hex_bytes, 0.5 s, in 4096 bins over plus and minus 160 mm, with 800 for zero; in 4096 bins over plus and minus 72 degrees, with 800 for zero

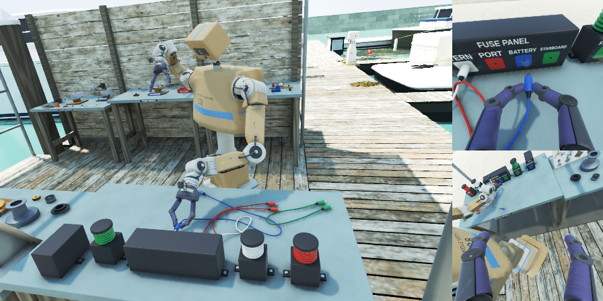R -400 280 1577, 0 73 -68, -87 34 36, 126, tips 0 -74 146, 0 74 147. L -225 646 808, -25 56 -79, -95 -1 30, 8, tips 0 14 145, 0 -10 146. Base. Camera 1562, -3 41 91, 100 8 0

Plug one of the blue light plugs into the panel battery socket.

7FC7FD7FB80080080000080080080080080080082C7E490A8697FE7B4FFF80083F8488007CC865800800800
